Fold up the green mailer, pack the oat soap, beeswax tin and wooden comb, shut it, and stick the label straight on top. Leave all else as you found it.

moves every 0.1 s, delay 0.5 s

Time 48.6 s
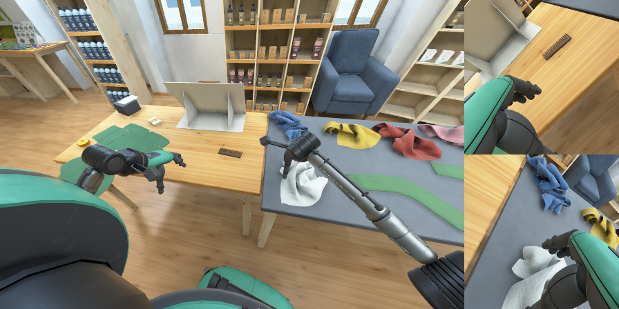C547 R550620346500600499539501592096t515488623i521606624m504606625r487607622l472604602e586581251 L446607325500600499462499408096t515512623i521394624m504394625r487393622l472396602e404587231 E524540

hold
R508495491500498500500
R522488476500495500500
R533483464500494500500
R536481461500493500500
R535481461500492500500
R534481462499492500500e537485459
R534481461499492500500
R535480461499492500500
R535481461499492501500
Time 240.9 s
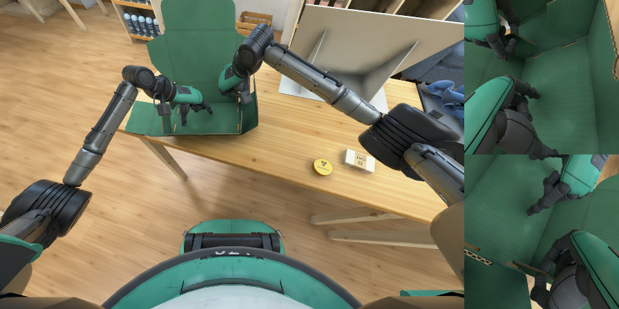C564 R507600356535587534407528524000t520539606i519555606m506545562r490543555l478542550e579560290 L472612342500600501413500451065t515508624i515400625m506457574r490460566l478461559e412582261 E500550

hold
hold
Li500512502
R501509501
R501513500 Li500510502
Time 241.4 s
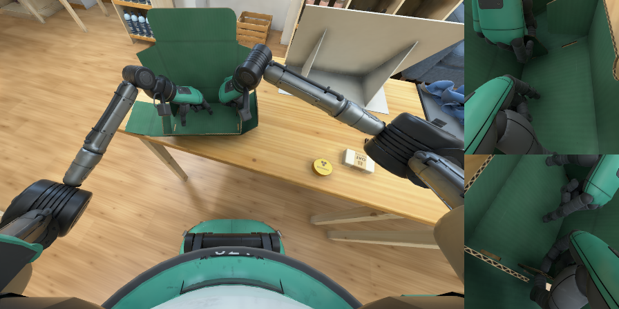C564 R507604351535587535407528524000t520539606i519554605m506545562r490543555l478542550e583562287 L472612342500600501413500451065t515508624i515400625m506457574r490460566l478461559e412582261 E500550

R501517499
R502518498 Lt501482504i500507502
R502517498 Lt502481504i501507502
L497521499i501506501
L498521500
R502515500 Lt502483503i501506502
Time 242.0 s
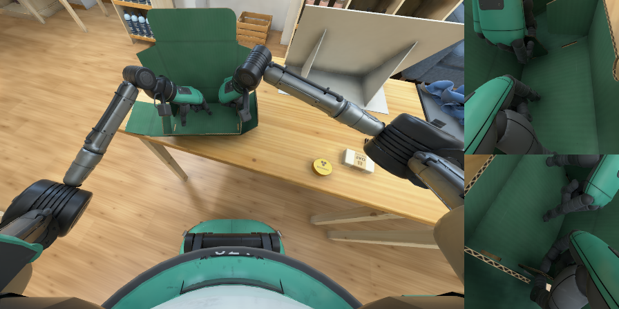C563 R507605351535586536407528524000t519538606i520554604m506545562r490543555l478542550e583563287 L472612342500600501413500451064t515509624i515403626m506457574r490460566l478461559e412582261 E500550

Lt502484503
Lt502484502i501505501
Lt502485502i501505501
Lt502486502
Li501505501
L499520499t502488502i501503501
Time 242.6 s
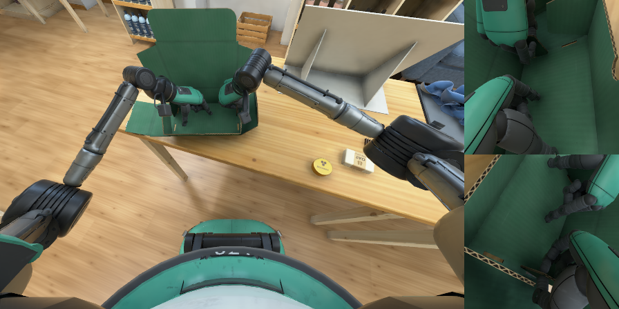C563 R507606351535587536407527524000t516538605i520553604m506545562r490543555l478542550e583563287 L471612343500600501413500451063t515507625i515402626m506457574r490460566l478461559e412582261 E500550

L499512499t502491502i501500500
L499501499t502492502i501499500
L499487500t503494502
L500473500t503497501i501500500
L501464501t501505499i500498499
L501463501t498510498i499497499
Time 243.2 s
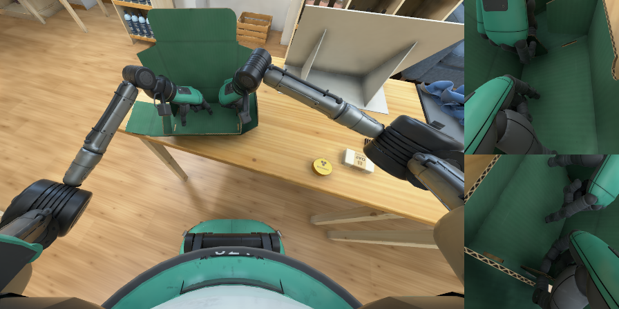C563 R507606351535587536407527524000t516538605i520553604m506545562r490543555l478542550e583563287 L471612342499600500413499451063t514506625i515399625m506457574r490460566l478461559e412582261 E500550

L500465501t498510497i499497499
L500465501
R503515499 L500467501
L498470500499500499500
L493480499497501494500
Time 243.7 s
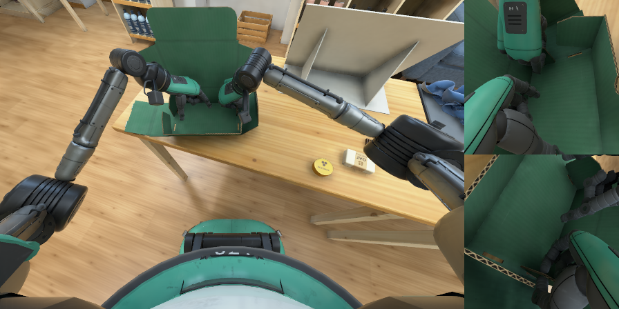C564 R507606350535587536407528524000t516537605i520552603m506545562r490543555l478542550e584563286 L471600341500600500413500451061t517503626i516398625m506457574r490460566l478461559e411580262 E500550

L487491498495502489500
L483501496493503484500
L481506495492504483500
L480508495492504482500
L480508495492504483500
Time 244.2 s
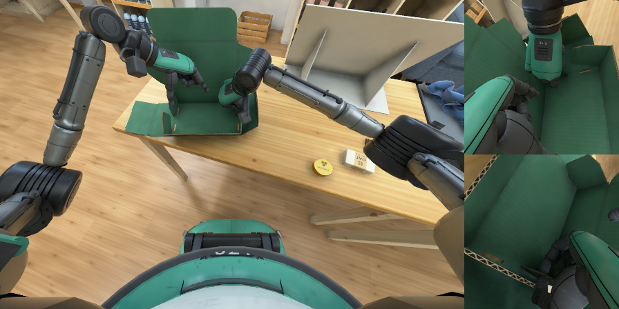C564 R507606351535587536407528524000t516537605i520552603m506545562r490543555l478542550e583563286 L470583340503600499413502451069t515511623i515398625m506457574r490460566l478461559e410574268 E500550

L480508495492504483500
L480508495492504483500
L481509494492504483500
L481509494492504483500
L481509495492504483500
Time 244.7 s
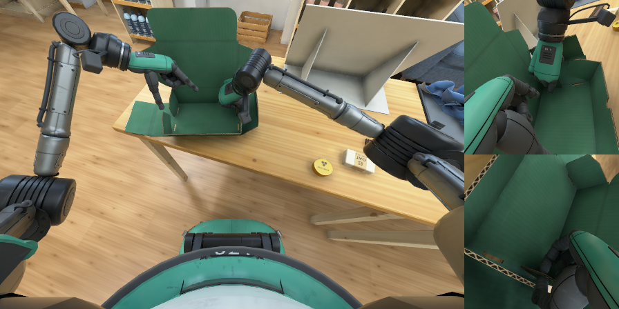C564 R507606350535587536407528524000t516537605i520552603m506545562r490543555l478542550e584563286 L463583337528595488413520455069t515511623i515398625m506457574r490460566l478461559e408577263 E500550

L482508495492504484500
L489506497495502489500
hold
L500501501
hold
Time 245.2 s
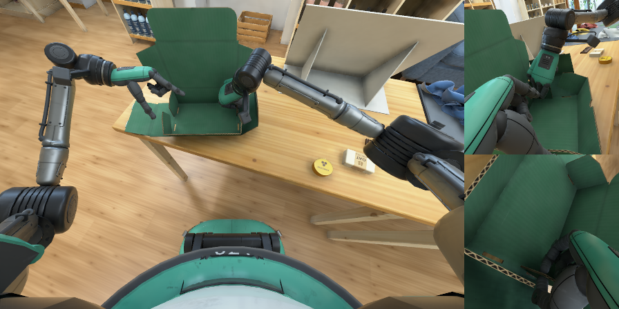C564 R507606351535587536407528524000t516537605i520552603m506545562r490543555l478542550e584563286 L454586333554580474419540456069t515511623i515398625m506457574r490460566l478461559e409580259 E500550

hold
hold
L500501502
L500502504
hold
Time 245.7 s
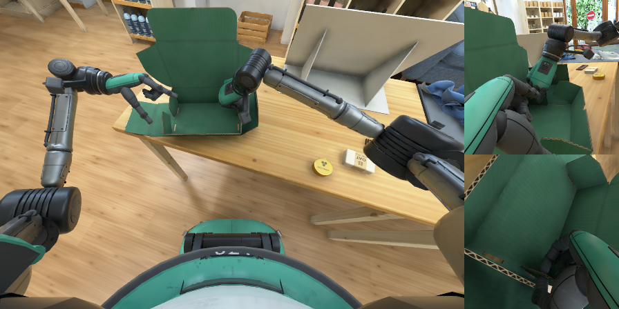C564 R507606351535587536407528524000t517537605i520552603m506545562r490543555l478542550e584563286 L451587331563571468424548456069t515511623i515398625m506457574r490460566l478461559e410581258 E500550

L500502503499501500500
hold
hold
hold
hold
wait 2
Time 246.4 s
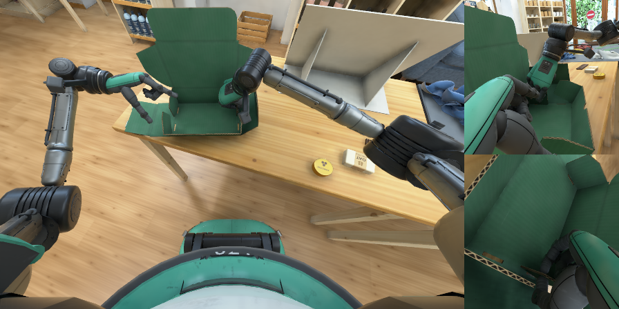C564 R507606351535587536407528524000t517537605i520552603m506545562r490543555l478542550e584563286 L451588332562571468423547456069t515511623i515398625m506457574r490460566l478461559e410581259 E500550

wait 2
Lt505497501i501495498m500500501
Lt532478502i502489496m499501515r500501507l500500502
Lt556448490i506473486m498471545r499493532l500500515
Lt555421470i509466479m497419545r495453553l492477541
Lt520410454i509471479m499397516r493408535l482435537
Lt487429459m500420488r494407504l481422514
Li503493493l486441490
Lt488487492i501497496m501490491r500481487l497475486
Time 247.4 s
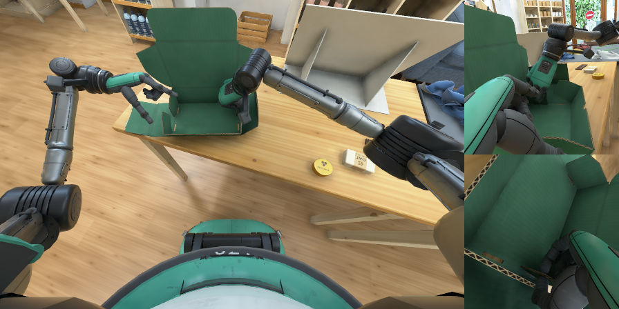C564 R507606351535587536407528524000t517537605i520552603m506545562r490543555l478542550e584563286 L451588332562571467423547456056t546493625i517387621m505456592r490461575l478462563e410581260 E500550

Lt493496498i501497496m500493493r500492492l501491493
L500509501500499500500r500494495l501495495
L501521502500499501500t496498500r499495495l500496496
L501531502500499501500
L500534502
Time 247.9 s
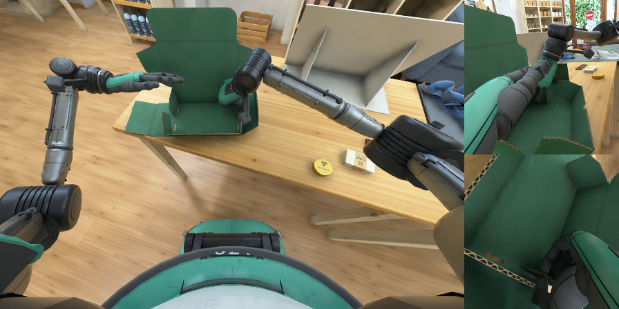C564 R507606351535587536407528524000t517537605i520552603m506545562r490543555l478542550e584563286 L450588332562571467423547456028t560399575i526359601m504353608r483363604l460385592e410581260 E500550

L500531502
L500524502
L500518502
L500515502t501500500
L500511502
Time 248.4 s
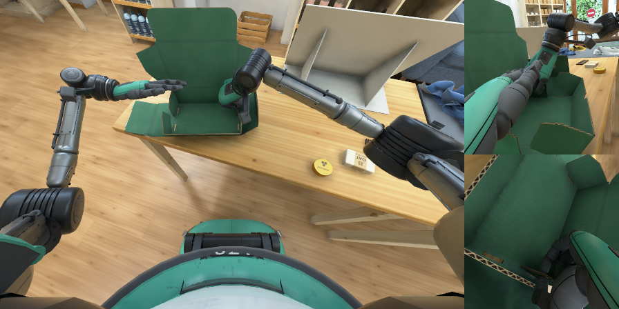C564 R507606351535587536407528524000t517537605i520552603m506545562r490543555l478542550e584563286 L451598332562572468423547456028t556396574i527360601m504347602r482356598l460377585e411583258 E500550

L500507501
L500504501500499501500t497499500
Lt496499500
L500503501t497499500l498502502
L500504501498500500500t501500500
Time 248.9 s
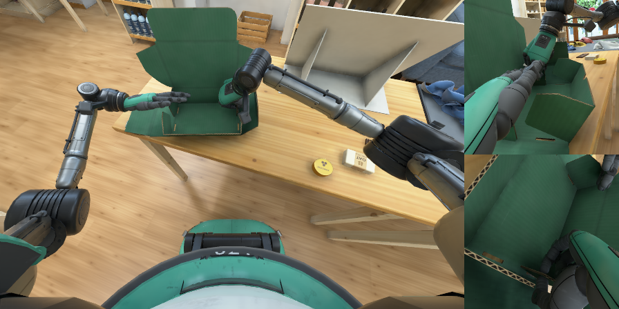C564 R507606351535587536407528524000t517537605i520552603m506545562r490543555l478542550e583563286 L451606332562572469424547456028t557396574i527360601m504347602r482356598l461377585e413583259 E500550

L502508501
L505513501l498502502
L506515501t501500500l497502502
L507516500
L506514500l495503503
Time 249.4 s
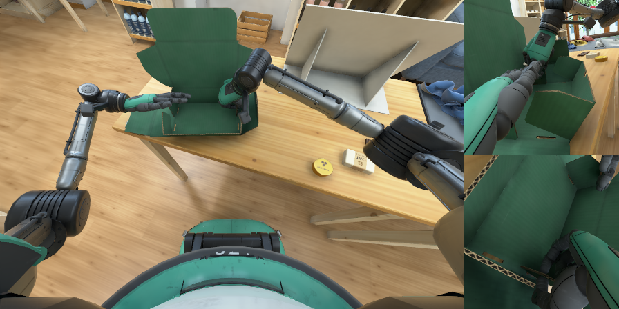C564 R507606351535587536407528524000t517537605i520552603m506545562r490543555l478542550e583563286 L451607332562573470423547456027t554395574i527360601m504347602r482356598l461376584e413584258 E500550

Ll495505506
R502515499 L504513500l495506508
Ll495507508
L504514499t499500500l494508509
Ll494509510
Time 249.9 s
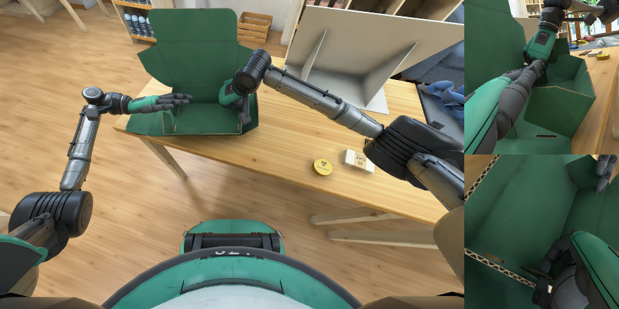C563 R507606351535587536407528524000t516537605i520552603m506545562r490543555l478542550e583563287 L452609333563573474424550457028t557396574i527359601m504347602r482356598l463374581e414585258 E500550

Ll493507507
Ll493508508
Ll493509509
R502514500t502511495i501493497
R502512500t500499500i500499500 L503515499
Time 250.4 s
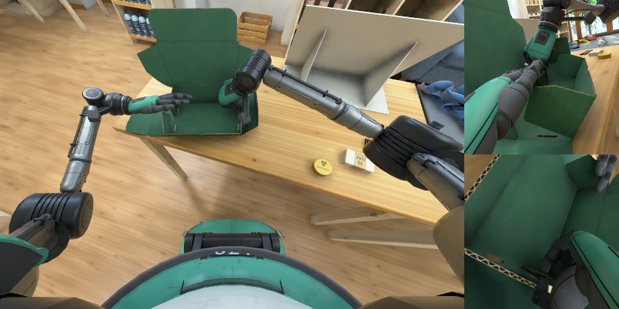C563 R507606351535587536407528524000t516537605i520552603m506545562r490543555l478542550e583563287 L452609334563574476425551458028t556396574i527359601m504347602r482356598l462375582e414585257 E500550

R502510500i500501500
R501505501t500498500i499502501 Ll494508508
R501500501t501500499i500501500 Ll494509509
R500498501t501499499i500501500
R499491502t500495501i499506501m500499501r500499501l500500501 Ll494510509
R496480502t501494502i498509503m500499505r500498504l500498504 Ll494509509
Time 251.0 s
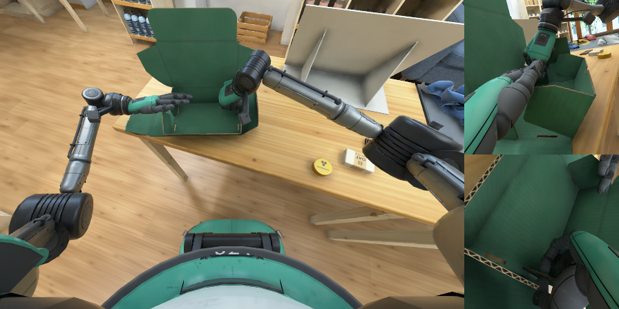C564 R507607350536587535407528524000t515536605i520552603m506545562r490543555l478542550e583563287 L452609334563574477425551459028t555396574i527359601m504347602r482356598l460376583e414585257 E500550

R493470501t501494501i498509503m500499506l500499503 Ll494509509
R491465499t501496501i498508503m500500506r500498507l501498505
R490463497t500496500i499507502m500500506l501500503
R489463495t500496500i499506501m500500505r500500504l500500503 Ll495510509
R490469487497500503500t500495500i499505500m500499504r500500502l500500503
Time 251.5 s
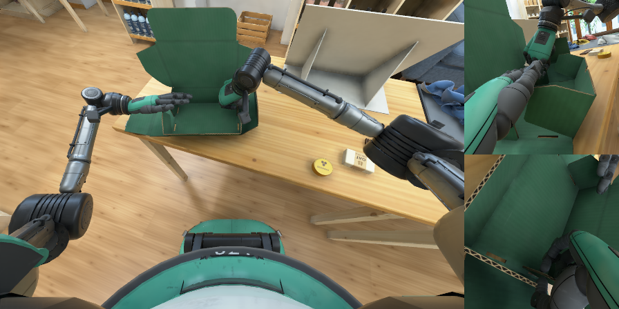C564 R507605350536587535407529524003t516532605i519557604m506545563r490543556l478542551e583563287 L452609333563574477424551459028t555396574i527359601m504347602r482356598l460378585e414585257 E500550

R492478477494500510500t500495500i499505500r500500502l500500502
R494486468491499515500t500496500i500505500r500500502 L504515497
R495490464489499517500t499494500i499506500m500500501l501500501 L504515498l494507506
R495492463488499518500r500500501
R495493462488499518500t499493503i499506503e521513482
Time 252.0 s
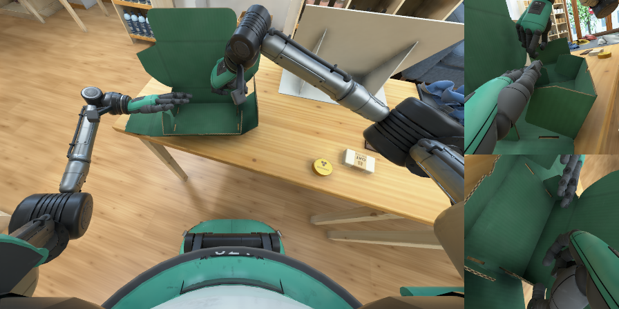C564 R502585346535587534407528524017t517524606i517569607m506544573r490541564l478540557e580557291 L452608334563574477424551459028t555396574i527359600m504347602r482356598l460378586e414585257 E500550

R496495470491499514500t499495503l500499501
R498498485495499507500 Ll494506506
hold
Ll494507506
hold
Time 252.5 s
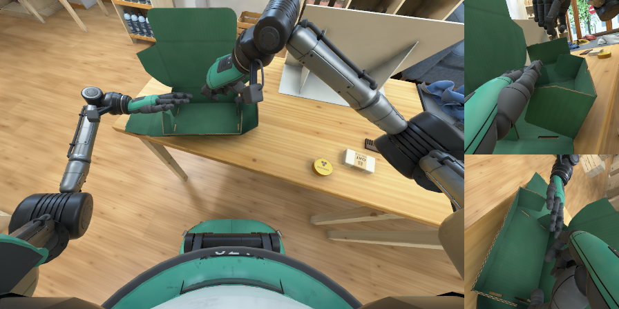C564 R499579329511597521402507520027t516518606i516576607m506543574r490540566l479540559e587561286 L452608334563574477424551459028t555396574i527359600m504347602r482356598l460379586e414585257 E500550

hold
hold
R500502503
R500503504 Ll495507506
hold
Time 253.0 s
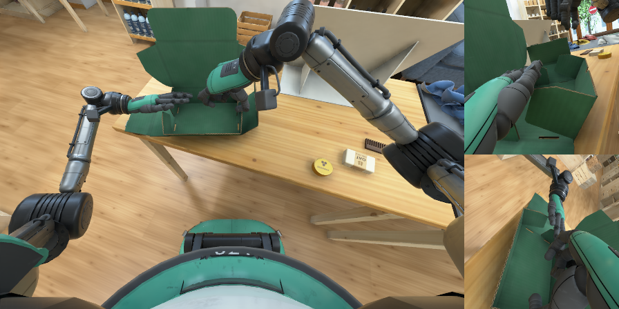C564 R498578322501599515402499519033t515513609i516580610m506543574r490540566l478539560e591563282 L452608334563574477424551459028t555396574i527359600m504347602r482356598l460378585e414585257 E500550

R499503503 Ll495506506
hold
hold
hold
Rt500499503i500503504m500500503
Rt501493510i501511511m499503519
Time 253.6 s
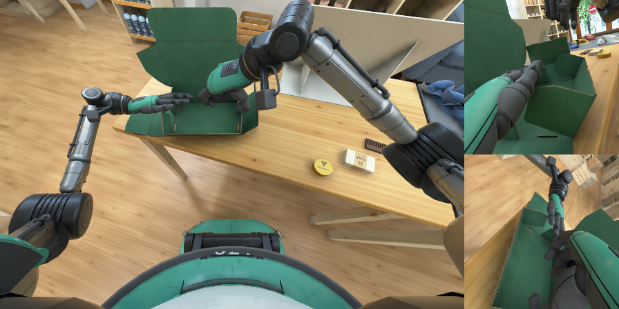C564 R498578322501599515402499519033t515513609i516580610m506543574r490540566l478539560e591563282 L452608333563574477424551459028t555396574i527359600m504347602r482356598l460378586e414585257 E500550

Rt501484514i504519514m498524542 Ll494508508
Rt498478510i505520509m499547545
Rt499483505i506513503m501559531 Ll495509509
Rt500491500i505505500m502536511 Ll495509508
Rt501496500i503502500m501522501
Ll494509508
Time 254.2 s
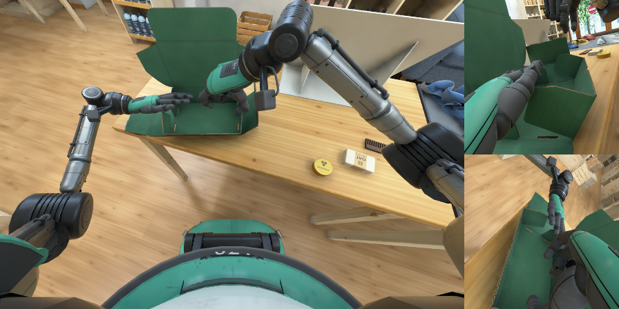C564 R498578322501599515402499519041t516509616i516588618m506543586r490540566l478539560e591564282 L452608333563574477424551459028t555396574i527359600m504347602r482356598l460376584e414585257 E500550

Ll494508508
Rm500502500 Ll494509508
R499502501499500501500t500502501i500498501m500498500 Ll494508508
R497510486499501503500
R494518470498501506500t500504501
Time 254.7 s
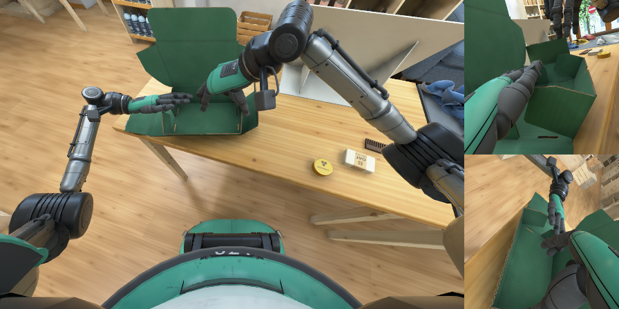C564 R498578322501599515402499519096t515488623i523606624m506602626r490540566l478539560e591564282 L452608333562574477424551459028t555396574i527359600m504347602r482356598l460378586e414585257 E500550

R490525462498501507500t500503501i500497501m500499500 Ll494510509
R487527466498501506500t500511503i500493502m500494501r500500498l500500498 Ll495511510
R480531478498501504500t500502500i500499500m500499500r500499500l501500500 L502515497
R475534490t500508502i500497501m500496501r500500499l501500499 Ll494508506
R474532502t500495498i501502499m500501499r500500501l500500501 Ll494506505
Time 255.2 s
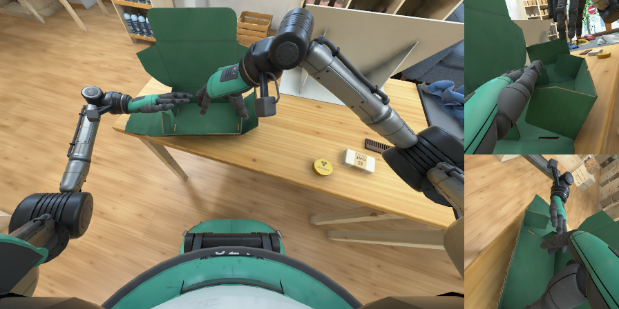C564 R497580318499599514402496520096t515490624i523604625m506604625r490540566l478539560e592565281 L452608334563575477424551459028t555396574i527359600m504347602r482356598l460376584e414585257 E500550

R478526509t500496499
R487516519 Ll494507506
R494507526i500503499 Li500497497l494507506
R499501530 Ll495506506
R500499527 Li500497496l495506506
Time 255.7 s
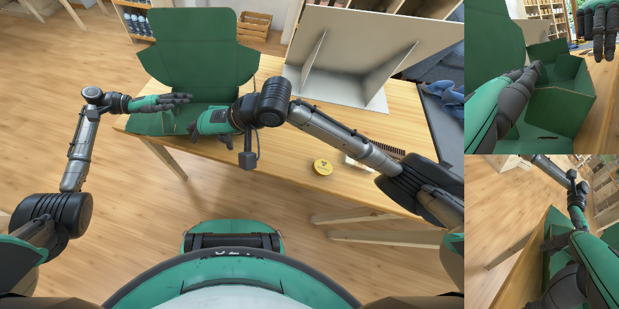C564 R488595305492599512403489521088t515497626i523600626m506601626r490540565l479539559e593574273 L452608333562574476424551459028t555396574i527359600m504347602r482356598l460379587e414585257 E500550

R500500518 Ll495506506
Rm500499501 L502515498i500500499l495507507
Li500501501
Li500501501
hold
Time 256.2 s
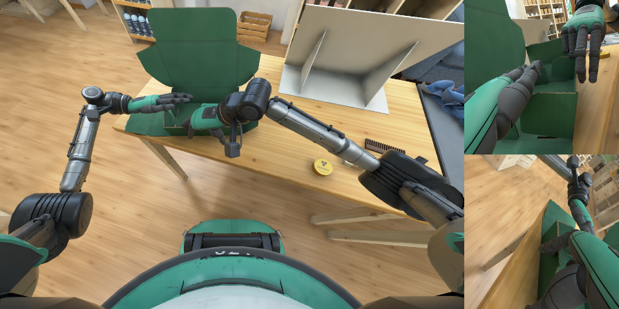C564 R483599315491599512403489521092t515493624i523598627m507602625r490540566l478539560e586576275 L452608333562574476424550459029t555396574i527356597m504347602r482356598l460377585e414585257 E500550

Rm499499500 L502516499491501501500l496509508
L501519500494502503500
L501521502497502504500l496508508
Rm499499500 L501521503501501504500l495507507
L501521504502501504500
Rm499499500 L501521504503501504500
L501521503502501503500
